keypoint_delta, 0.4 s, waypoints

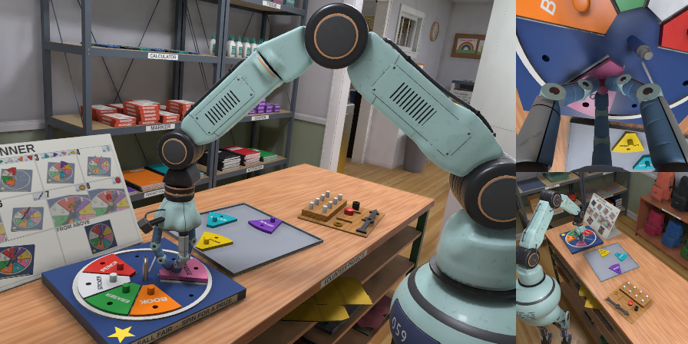R -129 446 803, 0 100 0, -46 0 89, 9, tips 0 -12 146, 11 6 147, -11 6 146. Base. Camera 502, 3 27 96, 100 -10 0

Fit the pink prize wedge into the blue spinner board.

R501508500497499508505499493t500510495i486492492m513493492
